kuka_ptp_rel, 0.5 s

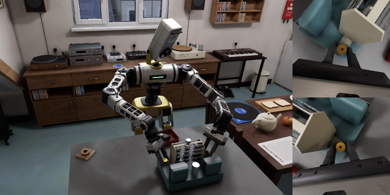R joints 91 26 -101 65 -81 51 -8, 635 -100 77, 35 35 -87, 71 -71 0, 32. L joints 69 24 -55 57 -101 78 -41, 626 139 75, 22 -44 -87, -90 -43 -1, 33. Torso joints 410. Base. Camera 1403 -371 856, -86 20 -47, 21 98 1

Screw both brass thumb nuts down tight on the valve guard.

R: PTP_REL {A1 -5.65, A2 -11.34, A3 13.99, A4 -29.91, A5 10.82, A6 21.91, A7 -53.74}
L: PTP_REL {A1 -6.64, A2 1.08, A3 3.37, A4 16.97, A5 -23.49, A6 -0.30, A7 45.33}
